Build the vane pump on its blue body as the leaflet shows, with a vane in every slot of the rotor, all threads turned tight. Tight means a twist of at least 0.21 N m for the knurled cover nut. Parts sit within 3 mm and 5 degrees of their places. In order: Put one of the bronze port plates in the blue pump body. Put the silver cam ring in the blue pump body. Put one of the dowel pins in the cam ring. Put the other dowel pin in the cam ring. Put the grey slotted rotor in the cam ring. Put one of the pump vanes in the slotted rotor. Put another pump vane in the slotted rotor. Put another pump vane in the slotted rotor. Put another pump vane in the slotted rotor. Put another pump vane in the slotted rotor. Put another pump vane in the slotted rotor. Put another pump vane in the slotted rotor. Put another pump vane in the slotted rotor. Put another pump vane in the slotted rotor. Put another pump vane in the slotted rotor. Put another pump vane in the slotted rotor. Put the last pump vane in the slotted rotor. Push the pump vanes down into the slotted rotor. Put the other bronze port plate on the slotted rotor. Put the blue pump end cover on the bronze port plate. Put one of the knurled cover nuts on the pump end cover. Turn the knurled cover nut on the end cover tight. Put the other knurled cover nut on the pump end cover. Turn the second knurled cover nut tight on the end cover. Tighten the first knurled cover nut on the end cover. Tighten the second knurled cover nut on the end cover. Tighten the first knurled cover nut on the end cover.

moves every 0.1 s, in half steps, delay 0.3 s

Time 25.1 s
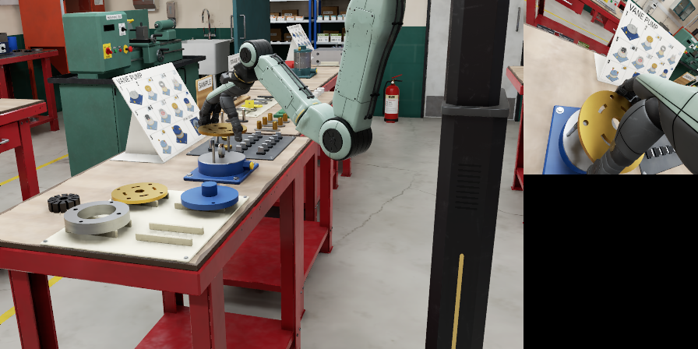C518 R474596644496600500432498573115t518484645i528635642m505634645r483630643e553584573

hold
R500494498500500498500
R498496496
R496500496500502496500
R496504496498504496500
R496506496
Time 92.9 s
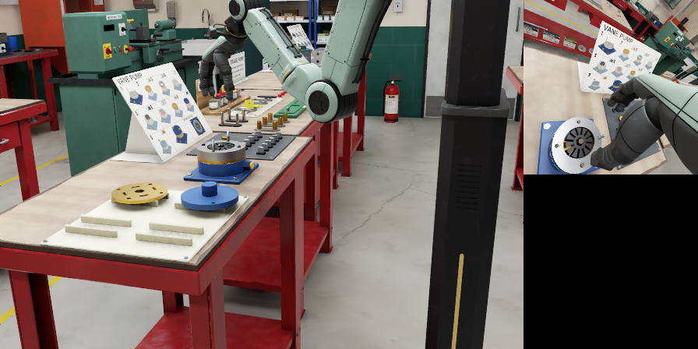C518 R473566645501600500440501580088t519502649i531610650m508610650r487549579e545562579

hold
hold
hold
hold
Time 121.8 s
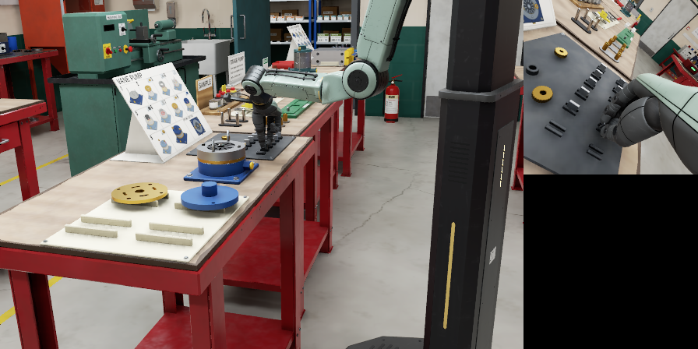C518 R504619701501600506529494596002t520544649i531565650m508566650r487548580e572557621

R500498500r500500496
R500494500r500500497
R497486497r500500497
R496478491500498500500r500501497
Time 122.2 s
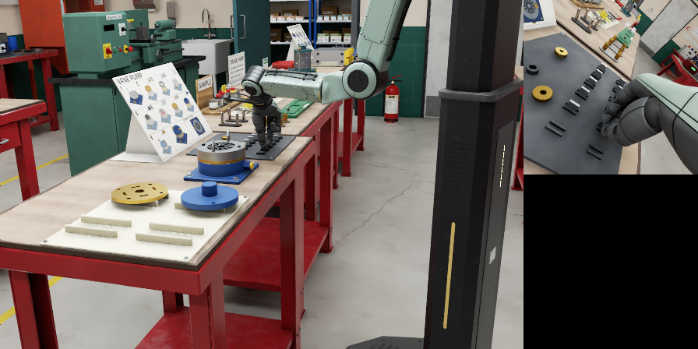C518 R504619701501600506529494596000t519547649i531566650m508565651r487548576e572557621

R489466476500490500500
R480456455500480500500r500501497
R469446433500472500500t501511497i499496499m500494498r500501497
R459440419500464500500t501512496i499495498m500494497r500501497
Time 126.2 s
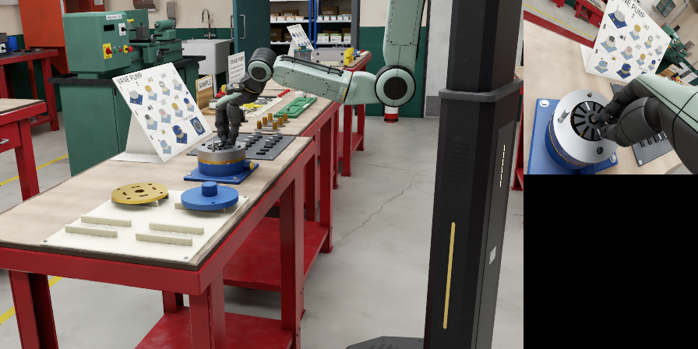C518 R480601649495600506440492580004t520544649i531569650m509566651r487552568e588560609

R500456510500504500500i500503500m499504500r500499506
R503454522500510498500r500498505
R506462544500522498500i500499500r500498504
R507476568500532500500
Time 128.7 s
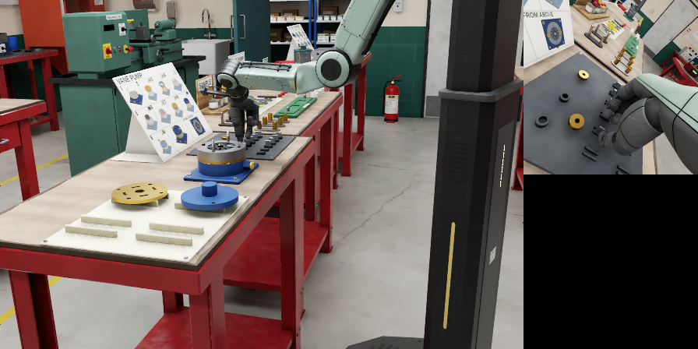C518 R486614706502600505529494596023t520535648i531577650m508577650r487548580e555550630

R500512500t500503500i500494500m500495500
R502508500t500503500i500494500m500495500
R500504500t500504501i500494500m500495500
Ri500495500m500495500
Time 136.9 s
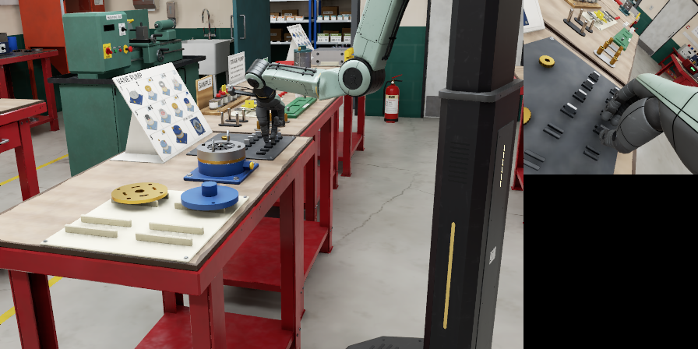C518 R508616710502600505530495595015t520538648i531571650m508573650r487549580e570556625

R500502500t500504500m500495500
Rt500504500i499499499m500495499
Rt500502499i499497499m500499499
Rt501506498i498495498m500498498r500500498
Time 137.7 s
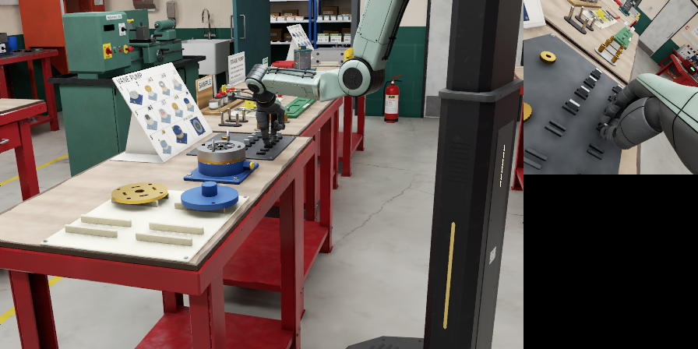C518 R507619710502600505530494595002t520543649i531564650m508565650r487549580e570556625

R500496500t500507498r500500497
R500488498m499497499r500501497
R497480497500498500500
R493470485500490500500i498495498r500501497
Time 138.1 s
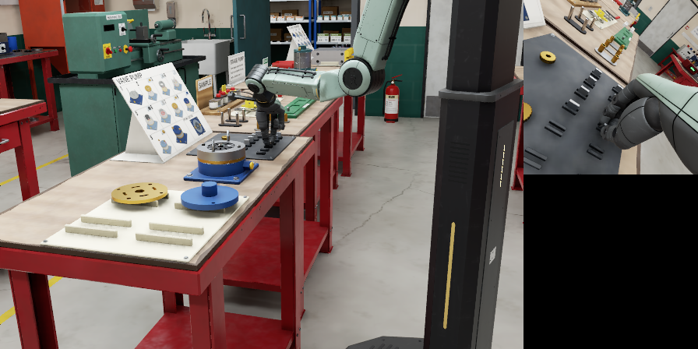C518 R508619710502600505530494595000t520544648i532563650m509564649r487549574e570556625

R485462469500482500500
R474454448500470500500t501507498r500501497
R464448432498458500500
R458446419498448500500t502509497m500496497r500501498
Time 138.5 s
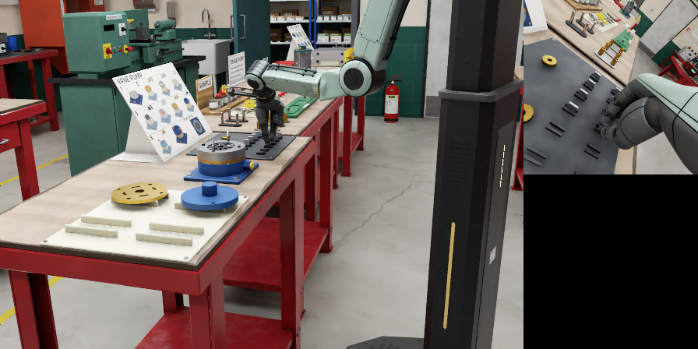C518 R507615709502600506526494596000t519544648i531563650m508565650r487550571e571556624

R453446410498444500500t502510497i499494498m500495497
R451446406498442500500
R451446406498442500500t501510497
R451450406498440500500
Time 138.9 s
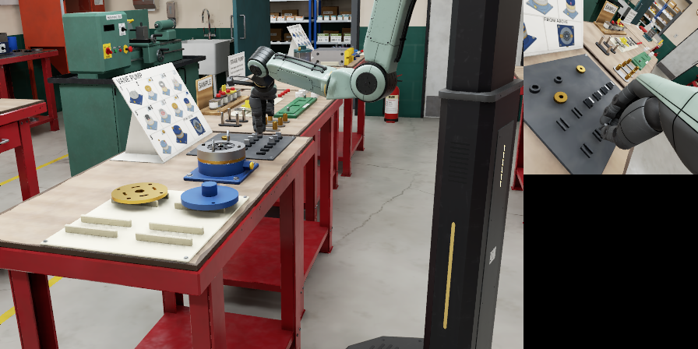C518 R499603695500600506497494600000t519544648i531563650m508564650r487551568e578558617

R451454406498440500500
R451468410498442500500
R455488416498446500500
R462512433498458500500
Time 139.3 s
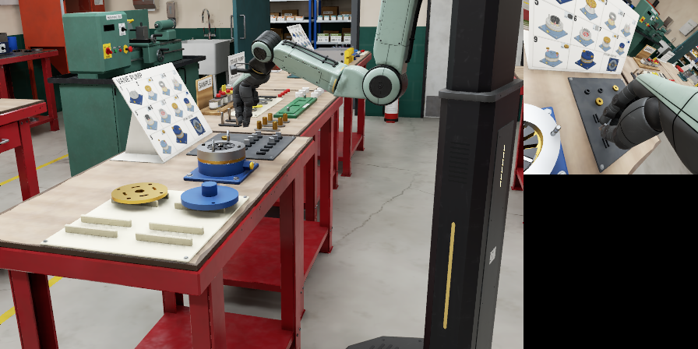C518 R490593676499600505459495591000t519545648i531563650m508564649r487551567e583559612

R473530451498468500500
R483538471496480501500
R493540487
R498532498
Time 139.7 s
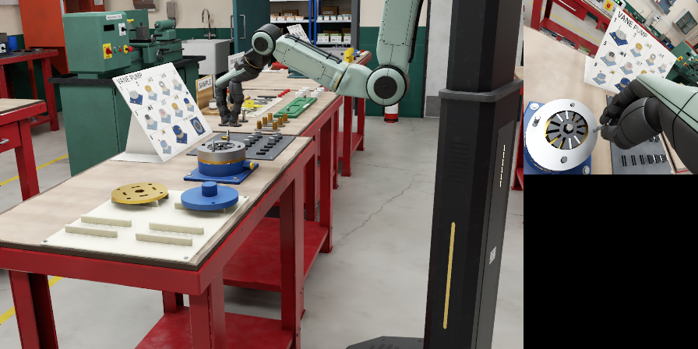C518 R480588657497600504425495566000t519545648i531563650m508564649r487551567e584559611

R500520500t501508497i498495498m499496498
R500508500t501507498i499496498m499497499
hold
Rm500497499
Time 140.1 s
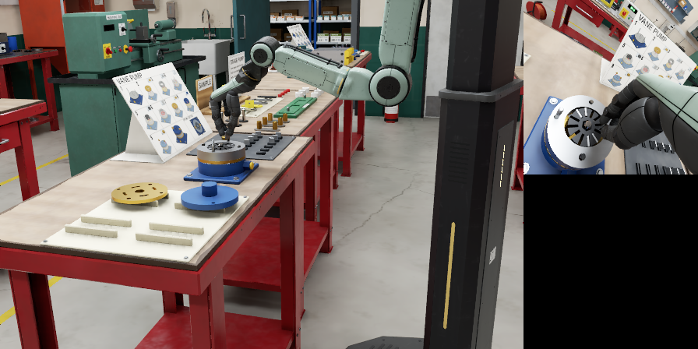C518 R477596652497600503418496557000t519545648i531563650m508564649r487551567e586559610

hold
R500500502
R500504502
R500508502
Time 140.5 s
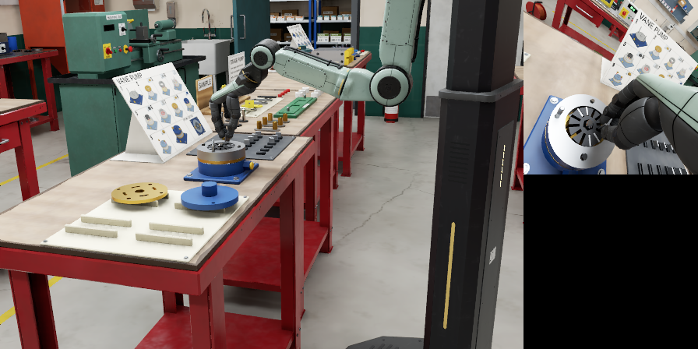C518 R477597652497600502418496557000t519544648i531563650m508565650r487551567e586559610

R500512500502500502500
R498512500
R500510502
R500506502
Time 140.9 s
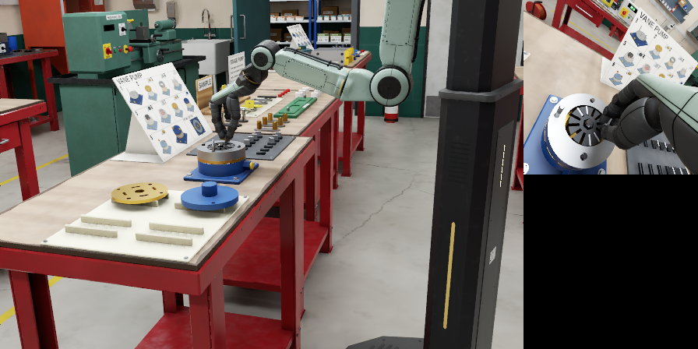C518 R477598652497600502418496557000t519544648i531563650m508565650r487551567e586559610

R500504500
hold
hold
R500504500t501505498i499497499
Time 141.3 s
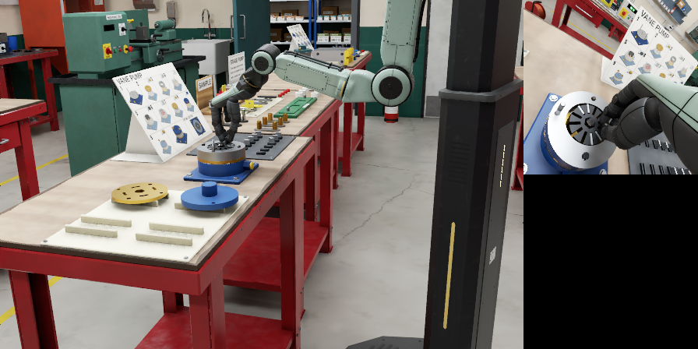C518 R477601652496600503418495557000t519544648i531563650m508565650r487551567e587560610

R500508500t500502500i500499500m500499500
Rt500499500i500501500m500501500
hold
Rt500499500i500501500m500501500
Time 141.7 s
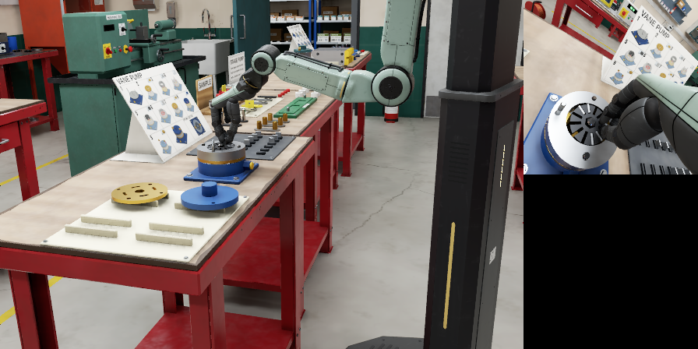C518 R477601652496600503418495557000t519544648i531563650m508565650r487551567e587560610

Rt500499500i500501500m500501500
R500492500t500496500i500503500m500503500
R500480500t500492500i500508500m500508500r500499504
R500466500t500489500i500513500m500511500r500497507
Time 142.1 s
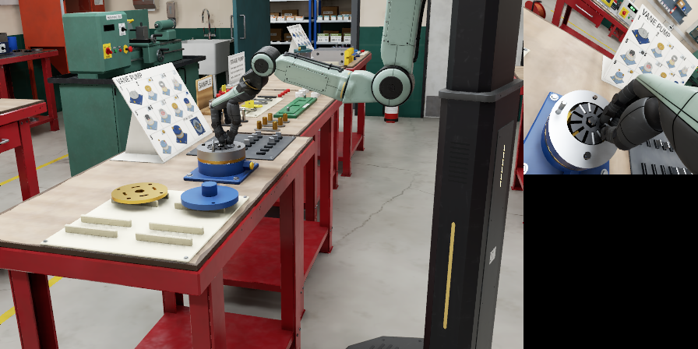C518 R477602652496600503418495557003t519543648i532564650m508566650r487551567e587560610

R500458502500502500500t500492500i499511500m500509500r500497508
R503454512500506500500t500497501r500499507
R506454525500514500500r500500505
R509466551500528498500t500502500
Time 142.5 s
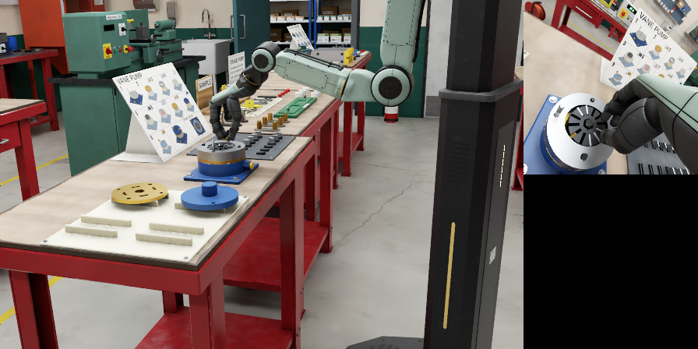C518 R477599652496600503418495557014t519538648i532570650m508572650r487550569e587560610

R513484575500542498500r500500502
R517508597500554500500
R520526610500562500500
R524538616500564500500
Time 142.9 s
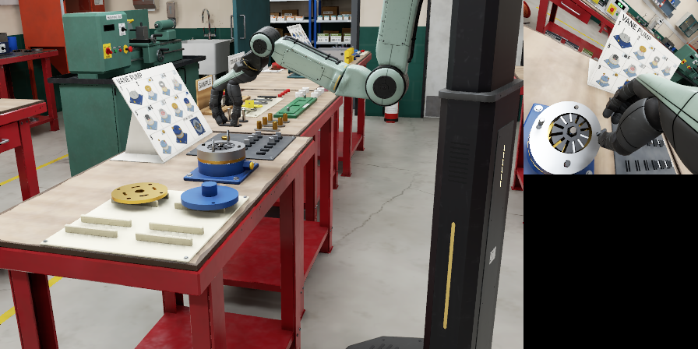C518 R478589656496600504423494564027t519532649i531579650m508579650r487548578e583559612

R521544614502564500500
R521548612502564500500
R522550610504564499500
R521550604504558499500
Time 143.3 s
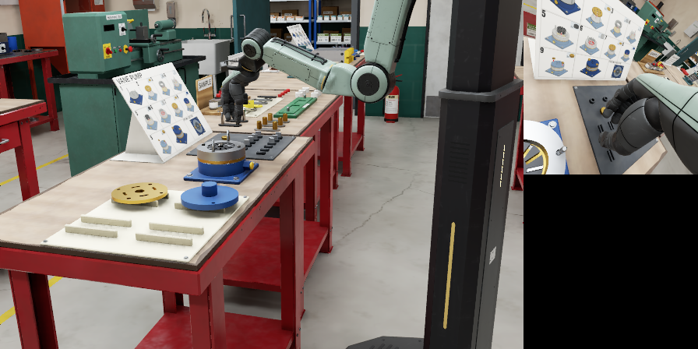C518 R482593681498600504462496592026t519534649i531579650m508579650r487548580e574558617

R516548591502550500500
R513546567502538500500
R510540545502526500500
R505530521502512500500
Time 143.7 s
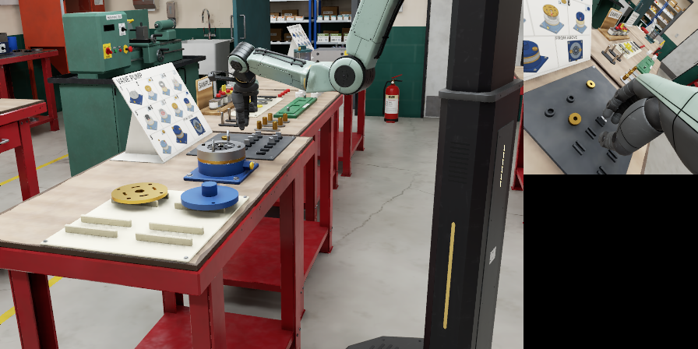C518 R487604705500600505508495600026t519534648i531579650m508579650r487548580e562553627

R501520506502504500500
hold
hold
hold
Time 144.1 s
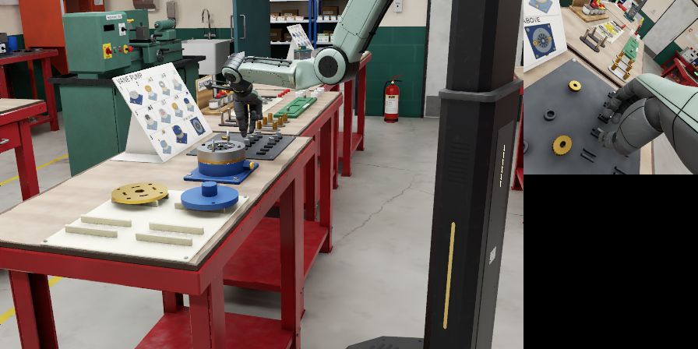C518 R489612716501600505528495596026t519534648i531579650m508579650r487548580e554549634

hold
R502504500t500503500i500496500m500496500
R504508499t500504500i500495500m500495500
R504514499498500500500t500504500i500495500m500494500
R502516500t500504500i500494500m500494500
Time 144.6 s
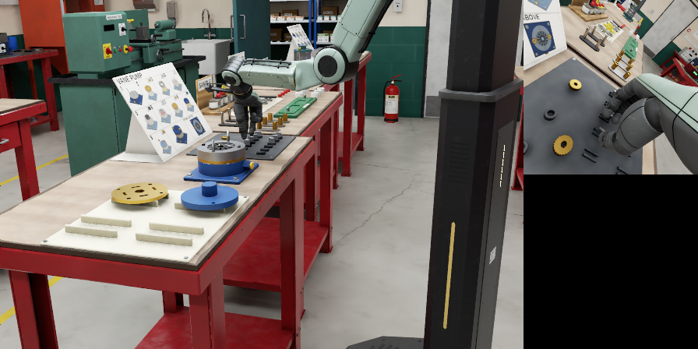C518 R489613716502600506529494596026t519534648i531579650m508579650r487548580e554549634

R500518500t500504500i500494500m500494500
R500518498t500504500i500494500m500494500
R500512498t500504500i500494500m500494500
R502506500t500504500i500494500m500494500
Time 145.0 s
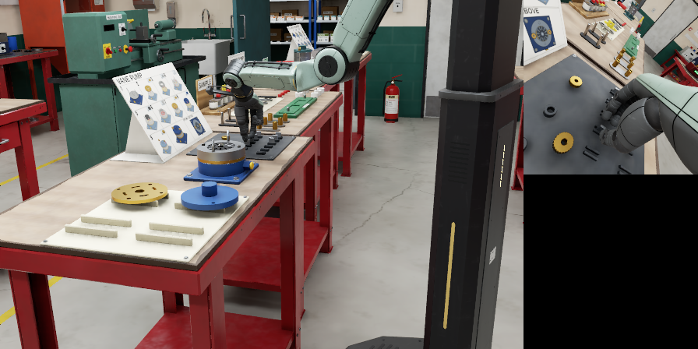C518 R490616716501600505529495596015t519539649i531573650m508572650r487548580e554549634

Rt500504500i500495499
R500502500t500501500i500498499m500499499
Rt501505498i499497499m500497498r500500499
Rt501510496i499496498m499495497r500500496
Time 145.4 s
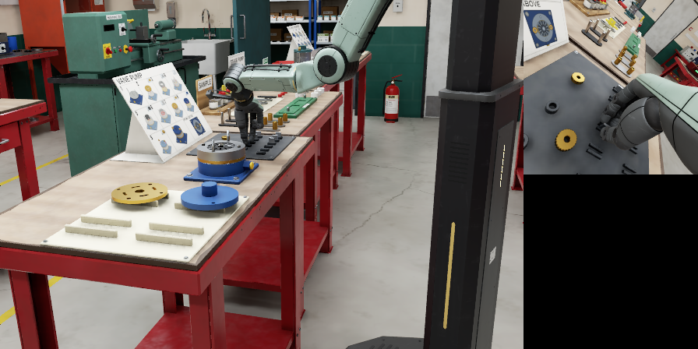C518 R490619716501600505529495596003t519543649i531565651m508565651r487548580e554549635

Rt501512496i498494498m499494497
Rr500500496
Rr500500497
R500496500r500500497
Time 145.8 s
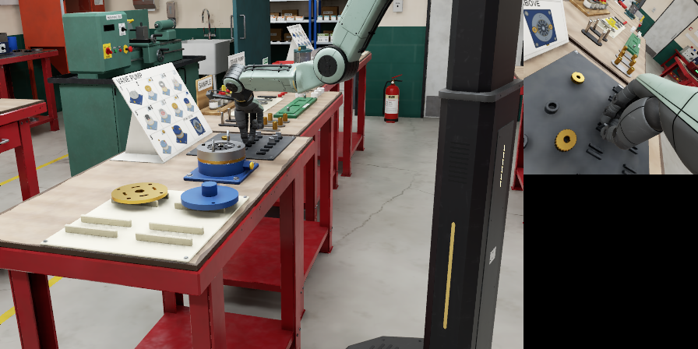C518 R490619716501600505529495596001t520544648i531564650m508564650r487548578e554549635

R500494498r500501497
R499488496
R498480490500496500500r500501497
R494468473500486500500
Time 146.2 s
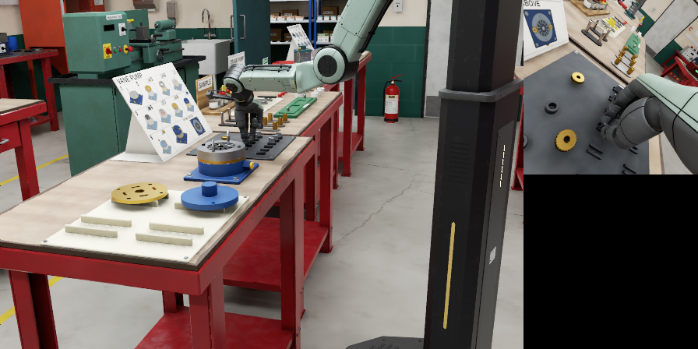C518 R490619716501600505529495596000t519545648i530564650m508564650r487548574e554549635

R488460454500476500500r500501497
R482454430500466500500
R477448413500458500500
R474446401500452500500r500501499
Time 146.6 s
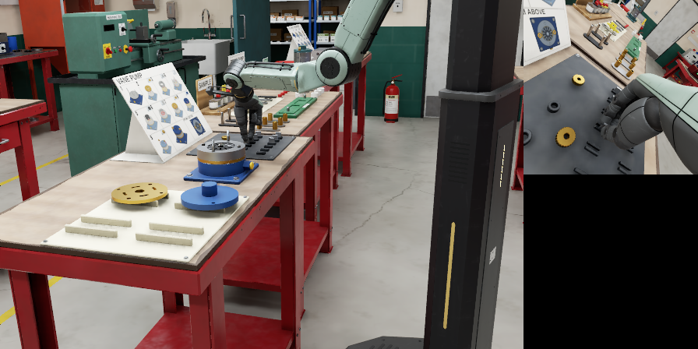C518 R489614713501600505524495597000t519545648i530564650m508564650r487550570e556550632

R471446396500448500500
R470446392498446500500
R470446392498446500500
R472450392498446500500
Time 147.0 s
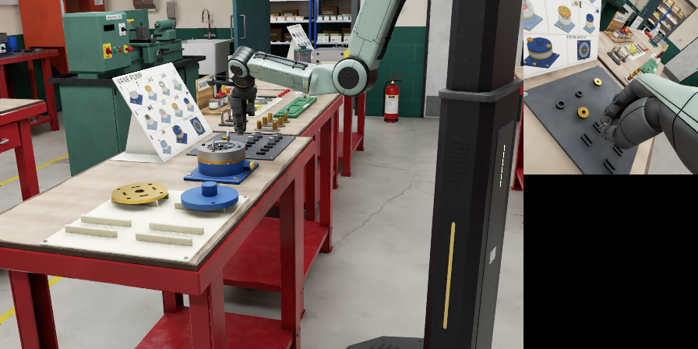C518 R484603695499600506494494600000t519545648i530564650m508564650r487551568e566555622

R469458390498446498500
R469476386498444498500
R469492388498444500500
R474510401498450500500
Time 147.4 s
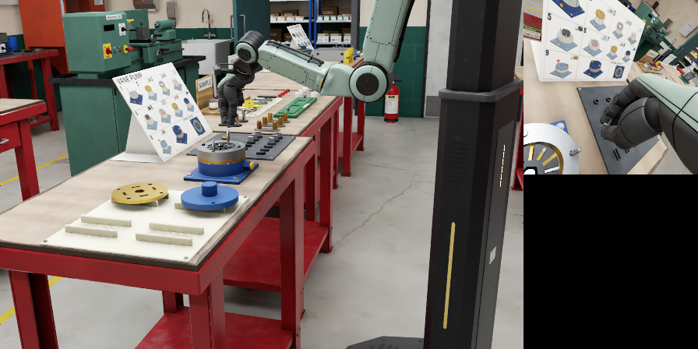C518 R478591671497600505455494589000t519545648i530564650m508564650r487551567e575558614

R476524419498460500500
R484536446496472501500
R492538471496484501500
R495530489
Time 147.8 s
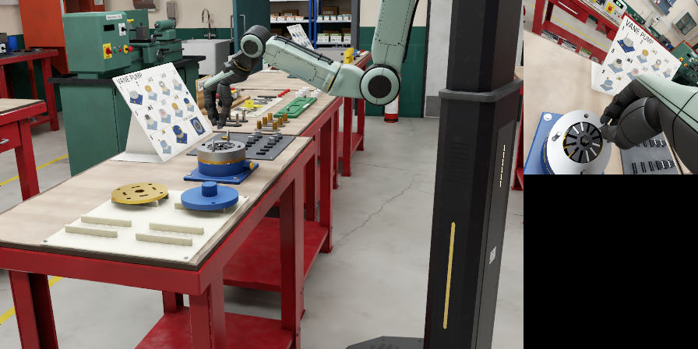C518 R472588648496600505423494564000t519545648i530564650m508564650r487551567e580559611

R499522496
R500512500
hold
hold
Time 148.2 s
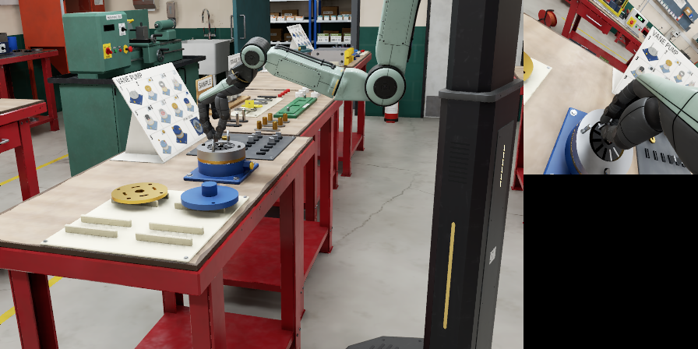C518 R470596639496600503415495553000t519545648i530564650m508564650r487551567e582559610

R500502500500498502500
R498508500500496502500
R498512500500496500500
R500514498502496500500
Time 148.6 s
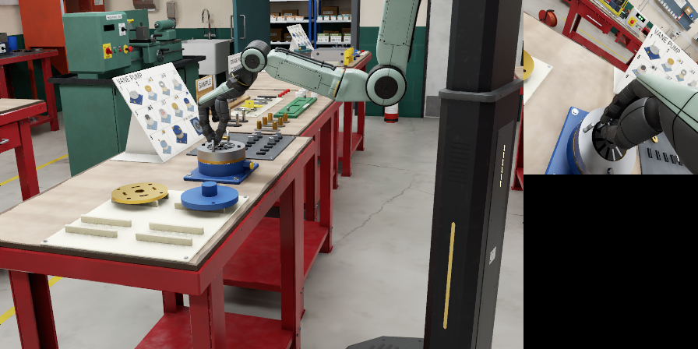C518 R470597639496600502415495553000t519545648i530564650m508564650r487551567e583559610

R500512498
R500508500
hold
hold
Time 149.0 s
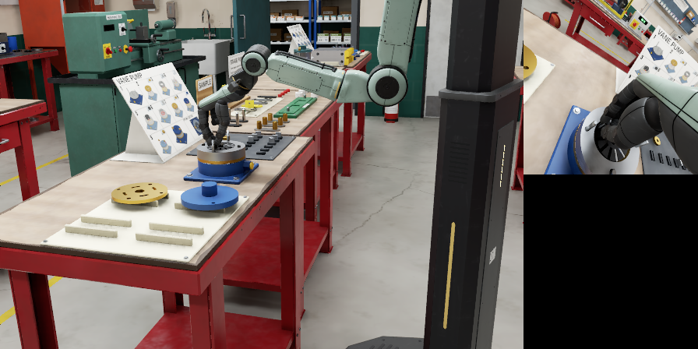C518 R469600639495600503413494550000t519545648i530564650m508564650r487551567e583559610

R500500500
hold
Rt500508497i499495498m500496498
R500504500t500503499i500498499m500499499
R500508500t500499500i500501500m500501500
hold
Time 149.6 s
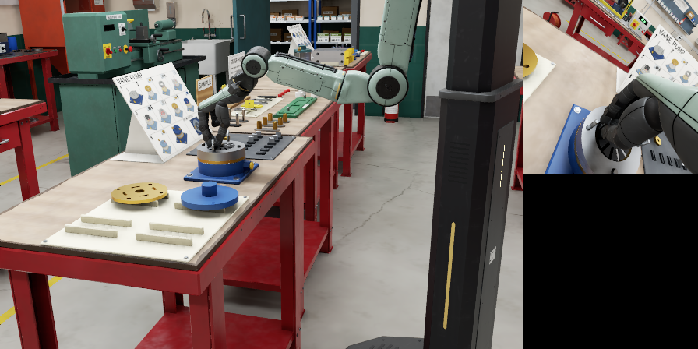C518 R469601639495600503413494550000t519545648i530564650m508564650r487551567e584559610

Rt500499500i500501500m500501500
Rt500499500i500501500
Rt500497500i500503500m500503500
R500492500t500492500i500508500m500508500r500499503
